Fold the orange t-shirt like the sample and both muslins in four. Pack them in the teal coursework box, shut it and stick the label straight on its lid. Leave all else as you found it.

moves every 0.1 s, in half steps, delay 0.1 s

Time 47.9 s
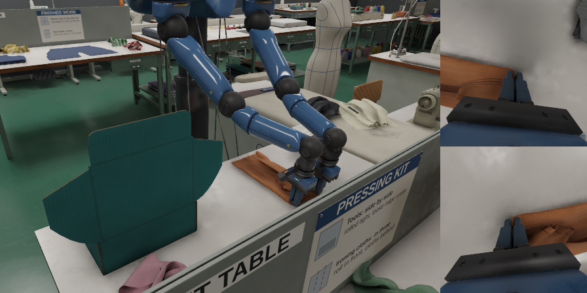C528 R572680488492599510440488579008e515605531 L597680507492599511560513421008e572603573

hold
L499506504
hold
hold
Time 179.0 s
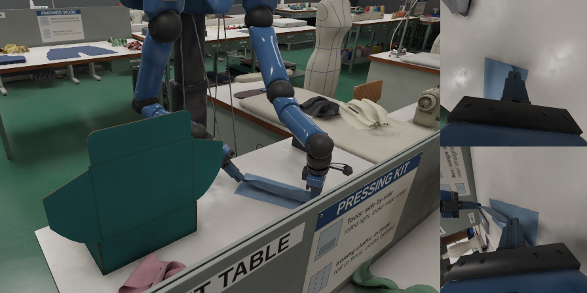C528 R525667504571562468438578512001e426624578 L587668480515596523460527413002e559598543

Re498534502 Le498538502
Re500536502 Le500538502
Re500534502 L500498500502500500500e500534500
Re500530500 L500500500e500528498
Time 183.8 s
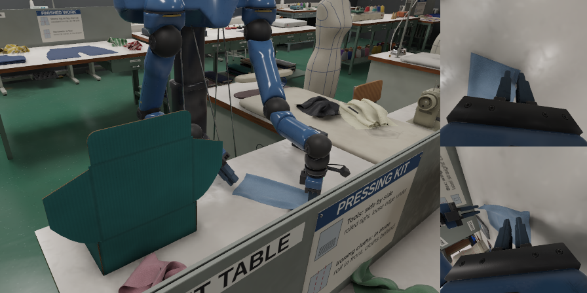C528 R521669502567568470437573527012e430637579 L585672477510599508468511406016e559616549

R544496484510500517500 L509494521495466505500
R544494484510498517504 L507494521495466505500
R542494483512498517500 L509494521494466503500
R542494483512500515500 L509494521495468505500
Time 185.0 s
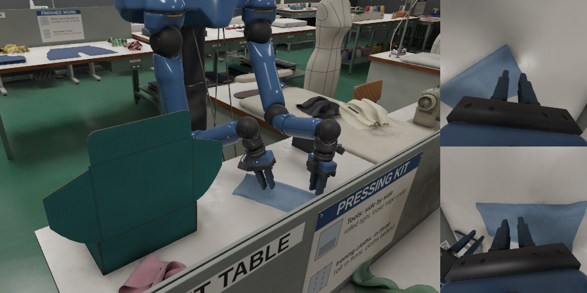C528 R550666490536593492417536541020e470644539 L590668490498600497542498409023e562628564

R544492484512500517500 L509494521495468505500
R544494482512498515505 L508494519495468505500
R546500482510498515500 L508498517497468504503
R548504482508498513500 L504500516500470504504
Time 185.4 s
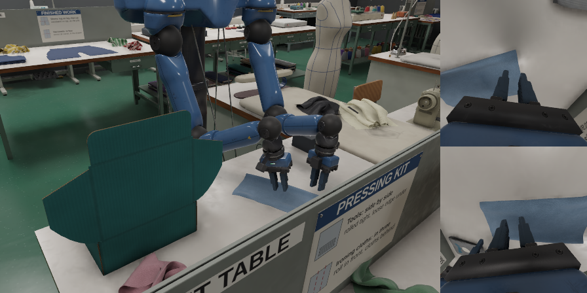C528 R560664486524597500413522543025e485638529 L592667494496599491563496422023e563631569

R552506481506498513500 L504500514503472506500
R552508481506498513503 L504502514503474506500
R552508481508500513500 L504502516503472506500
R552506481508500513500 L504502516501472506503
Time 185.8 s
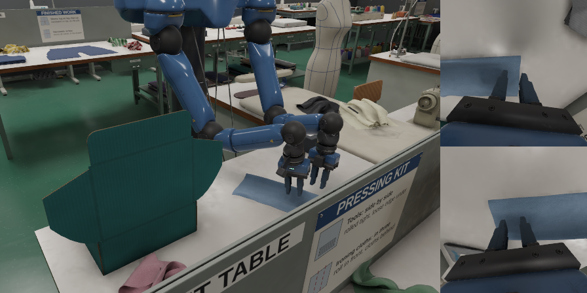C528 R571666482513599506410510543028e499630521 L593667497494599491579499438027e563633571

R552506479508498513500 L504500514500472504500
R548506482505498511500 L504500514502474504500
R529504490503498508500
R508502497502500502503 L500500502500496502500
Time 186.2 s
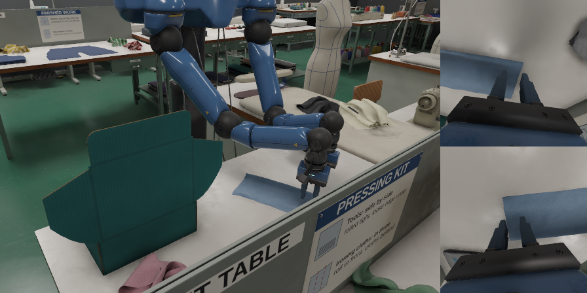C528 R582668478503599512409498542028e513616513 L594668501492599490590503456030e563634574

R498500500
hold
hold
hold
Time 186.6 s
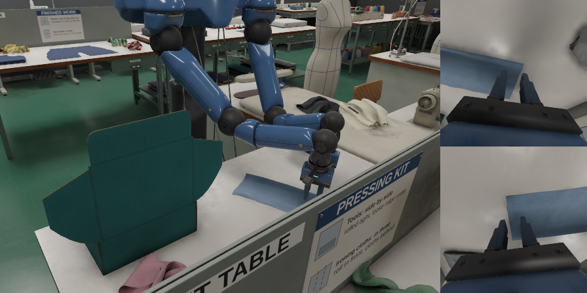C528 R583668478502599513409497542031e514614513 L594668501492599490591504458030e563634574

hold
L476510503502500498518
L452520506503500496536
L444526507505500493500
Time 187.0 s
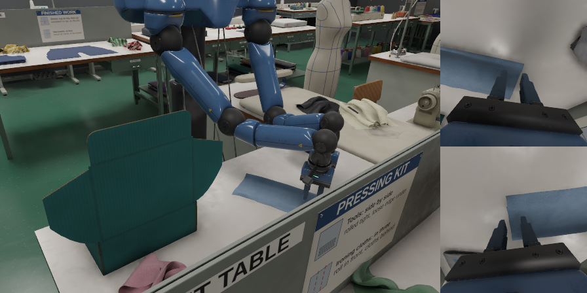C528 R583668478502599513409497542031e514614513 L592668501492599491591503458030e562634574

L444524505503500494540
L446524505503500496534
L448524506503500496523
L458520505504500498500
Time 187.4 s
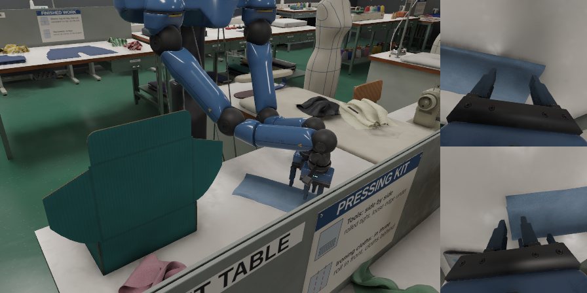C528 R583668478502599513409497542031e514614513 L580674502497600494591501458079e555637578

L470516504504500498503
L476514503
L478514503502500500500
L486512502
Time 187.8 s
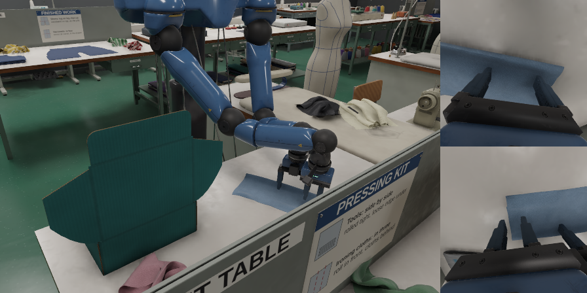C528 R583668478502599513409497542031e514614513 L573678503499600496591499458090e552639580

L496510502
L500508502
L500506500
L500504504500498500500
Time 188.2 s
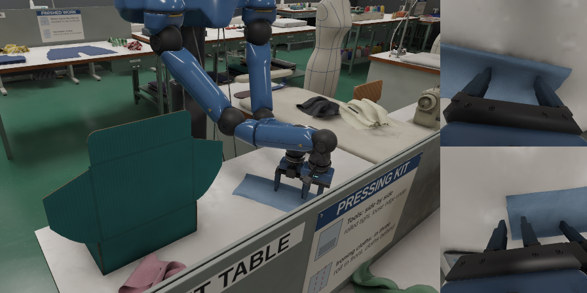C528 R583668478502599513409497542031e514614513 L571681503499600497591500458090e551639581

L503502506
L503502508500498500500
L503502508500498500500
L505502507500498500500
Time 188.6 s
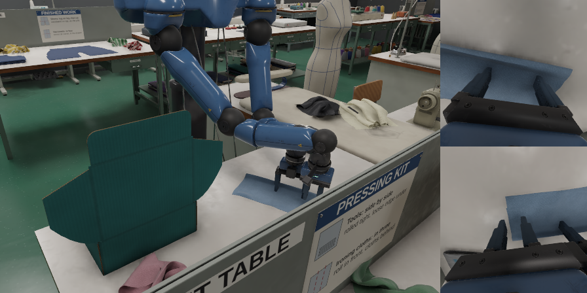C528 R583668478503599513409497542031e514614513 L571681504499600497591500459090e551639581

L505502507500498500500
L503502508500498500500
L503502508500498500500
L503502506500498500500
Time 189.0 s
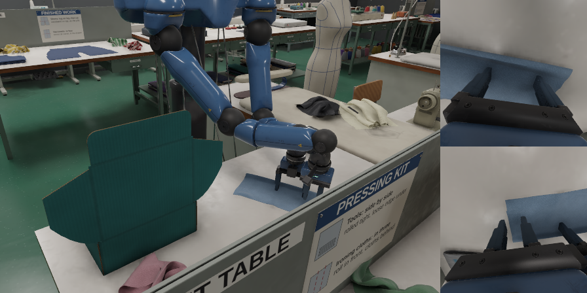C528 R583668478502599513409497542031e514614513 L572681506499600497592500461090e551640582

hold
hold
R498506498500500498497 L502494502496500500500
R493514495501500496500 L506486501492500503490
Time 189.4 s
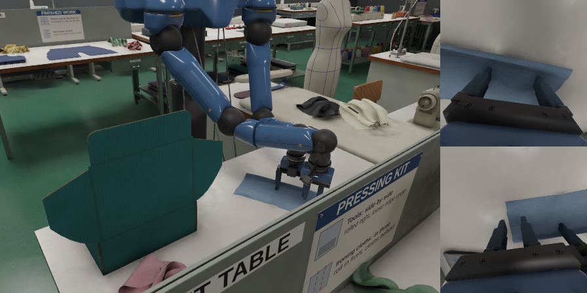C528 R583668478502599513409497542031e514614513 L572681506499600497592500461090e551640583

R491518495503500496500 L516484496491502505490
R493518495503500496500 L525488493491502505470
R493520495503500496497 L529492492490502503500
R494520497504500498495 L529494492490502503460
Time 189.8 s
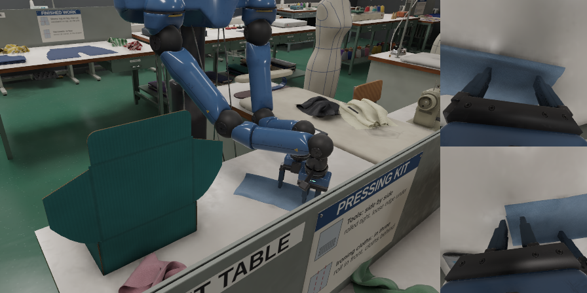C528 R582671477506599515409499542028e512616512 L576678506496599490592500461088e553640584

R494520497504500498500 L529492490489502505472
R495520495 L529492490489502505471
R493520495504500498500 L529492492490502503500
R494518497503500496500 L527494493490502503500
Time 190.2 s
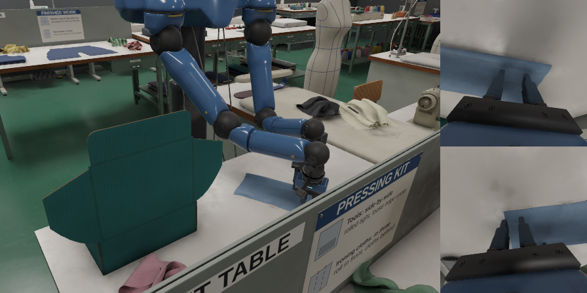C528 R581676476507598517409499542023e511617511 L582677504492598482591500459031e555640584

R496516499 L516496496
R498512500
R500508500
R500508500
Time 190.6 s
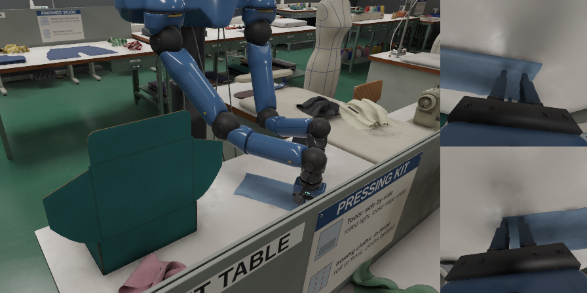C528 R580680475509598519409500542023e509617511 L586676503490597478591500458030e557640584

R502504504500500500497
R503504508
R505504509
R505504509
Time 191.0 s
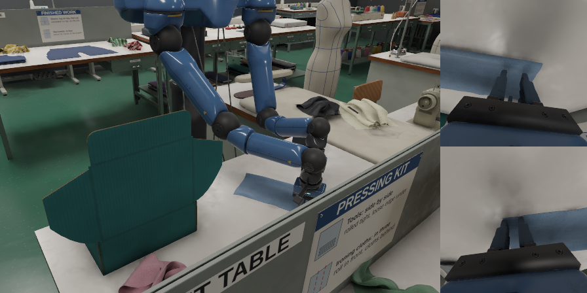C528 R580680476509598519409501542020e510617511 L586676503490597478591500458030e557640584

R505504509
R503504512
R503504512
R503504510500500500503
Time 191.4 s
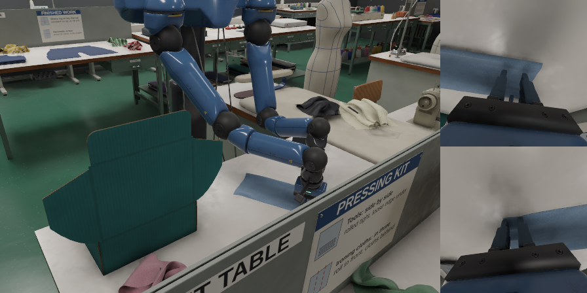C528 R581680477509598519409501542020e510617512 L586676503490597478591500458030e557640584

R505504509
R505504509
R505504509
R503504510502500500497
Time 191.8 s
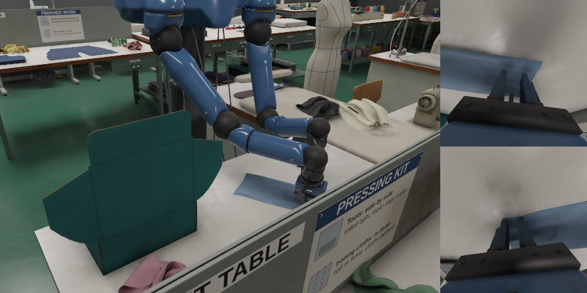C528 R582680479509598518409501542023e511617513 L586676503490597478591500458030e557640584

R503504508
hold
R500504502500500500509
hold
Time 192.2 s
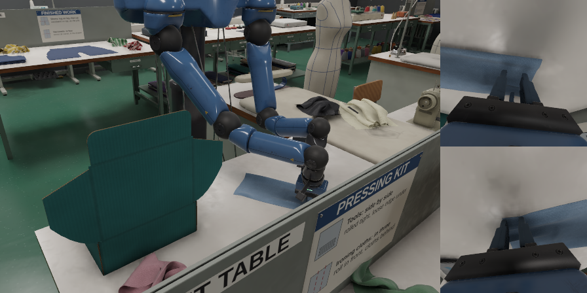C528 R583680480509598519409500542020e511617513 L586676503490597478591500458030e557640584

hold
hold
hold
hold
R500506502493502505500 L505504495
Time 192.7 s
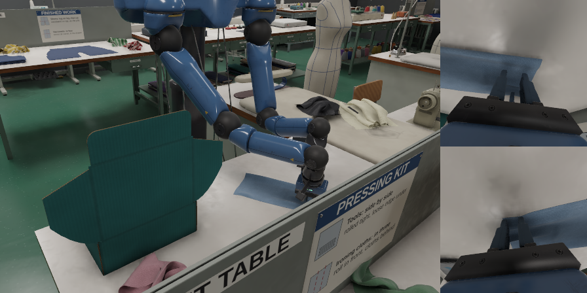C528 R583680480509598519409501542022e511617513 L586676503490597478591500458030e557640584

R500506502485502508500 L511510491502500500500
R500508502481500508500 L513512488504500498500
R500508502483500508500 L511510491506500497500
R498506502491500505500 L507510493
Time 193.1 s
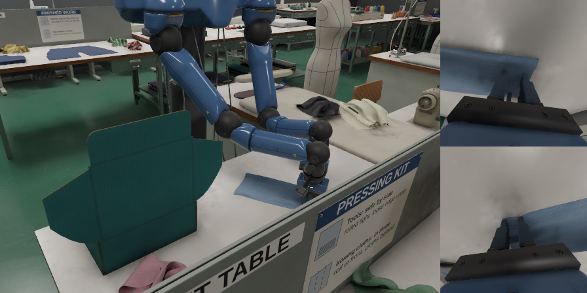C528 R583681480504600508410500543022e512618516 L588678501491598480591500458030e558639582

L503508496
L502510500
R498506502500500500500 L502508500
L502504504
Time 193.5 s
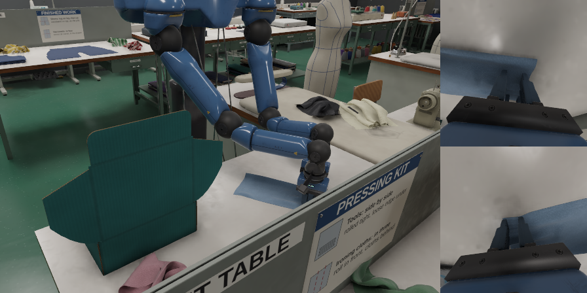C528 R583681480503600505410500543022e512619517 L589680500491598481591500458030e559638581

L505502507
L505502509
L505500509
L505500509
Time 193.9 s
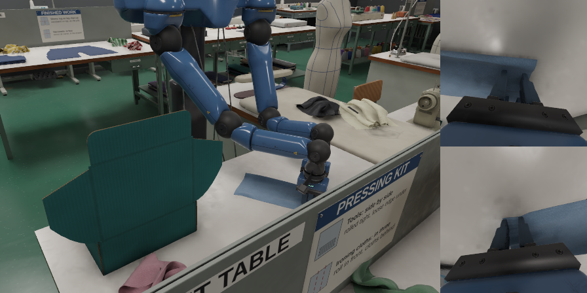C528 R583681480503600505410501543022e512619517 L589680502492598481591500458030e558638582

L505502509
L503502510
L503500510
hold
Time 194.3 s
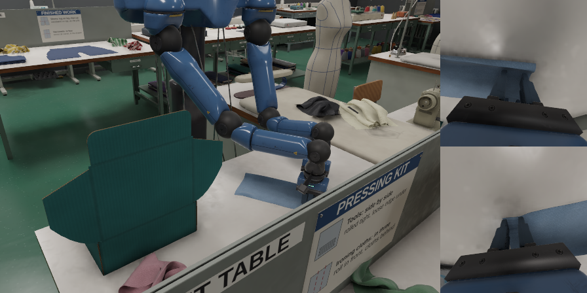C528 R583681480503600505410501543022e512619517 L590680504492598481591500458030e558639583

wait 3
R498504502
R498494502e500492500 L500492500e500492500
R500478500e500476500 L500474500e500474502
R500460500e500462500 L500458500e500462500
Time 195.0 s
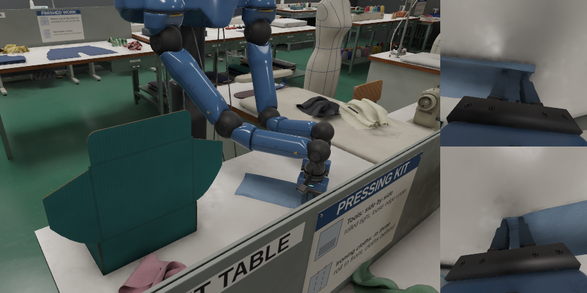C528 R583680481502600505410500543022e512618517 L591680504491598481591500458030e558639584

R498452500e500458500 L500450502e500458500
R498452502e500458500 L500452502e500458500
R500460502e500458500 L500460500e500458500
R500474500e500464500 L500476500e498466502
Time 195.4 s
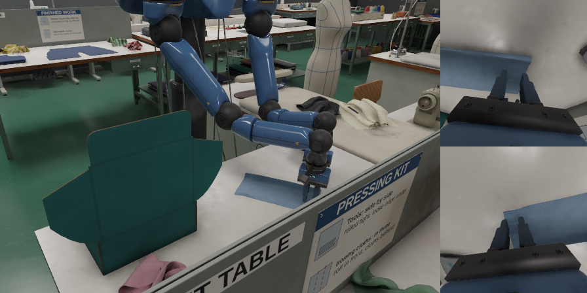C528 R583671480503600505410500543022e512610517 L591669504492598481591500458030e558630584

hold
R500500500
hold
hold
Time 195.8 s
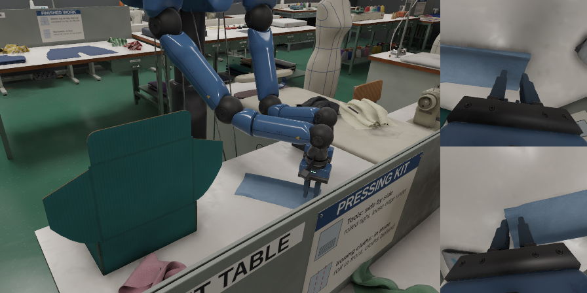C528 R583668480503600505410500543022e512605517 L591667504491598482591500458030e558625584

hold
R473498511500498500503 L475498513502498500500
R446498523502496500506 L451500524504496498503
R433498527504494498500 L439500530506496497500
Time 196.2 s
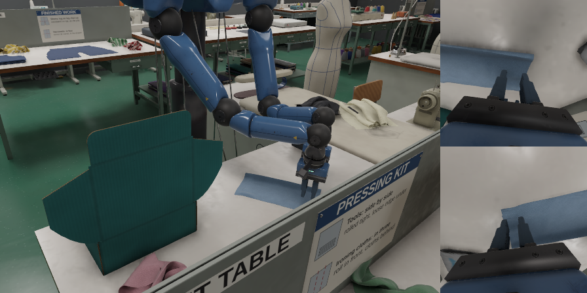C528 R579668482503600505409500542022e510607518 L587667506492598482591500459030e557626585

R433498527504494498509 L439500532508496497500
R435500526502494500500 L441502532508496499500
R439500526502494500503 L443502529506496499500
R439500526504496500500 L445502529506496497500
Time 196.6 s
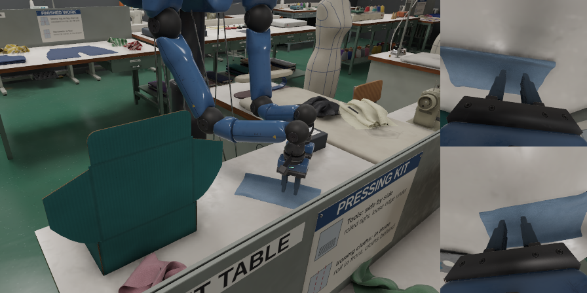C528 R565667488504600507407501538034e497618524 L574667513494599487593500462033e551629592

R442500523504496500500 L447502527506496497500
R464500515 L466500516504498500500
hold
R500500500
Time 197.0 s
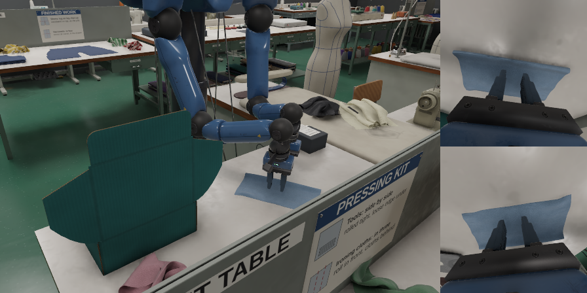C528 R555667492505599509407501536034e487624529 L565667517496599490593500464033e547630597

hold
hold
hold
R500520504496500500500 L498518502500500500503
